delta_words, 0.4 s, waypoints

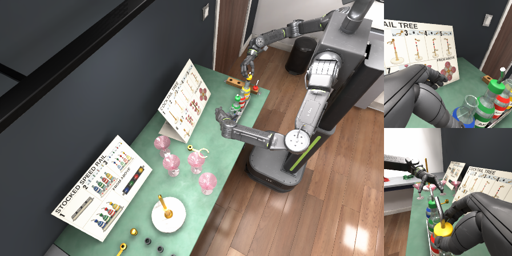R 309 967 986, 18 68 -71, -90 -16 -40, 23, tips 13 20 104, 20 54 105, 5 57 106, -8 36 47, -18 35 43. L 166 1004 745, 50 64 59, 76 0 -65, 81, tips 13 11 103, 17 -89 104, 3 -90 105, -10 -90 102, -24 -88 86. Base. Camera 1205, -2 84 54, 100 3 0

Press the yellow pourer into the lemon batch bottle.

R down 6 tipaway 1 cw 1 tipright 1 close 15t501515496i499495498m500491497r500500500l501499501 L right 0t500500500i500500500m500500500r500500500l500500500 B500500500
